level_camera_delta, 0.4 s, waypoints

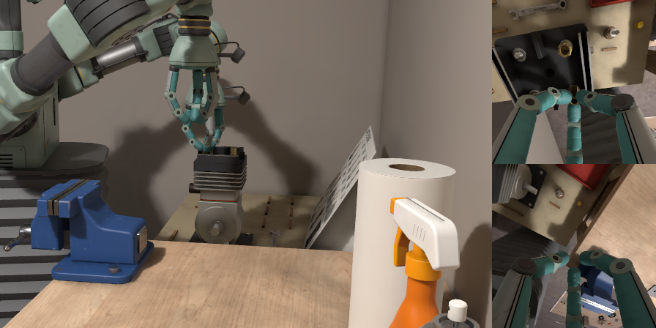R -95 145 1118, 0 100 0, -10 0 -100, 16, tips 0 -16 147, 14 9 147, -14 8 146. L -86 242 1340, 1 100 1, 27 0 -96, 6, tips 0 12 144, 10 -6 144, -9 -5 143. Base. Camera 494, 1 21 98, 100 -3 0

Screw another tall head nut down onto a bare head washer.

R500500500500500500499t500500500i500500500m500500500 L500502500500551500511t500479487i472516477m526515478 B500500500
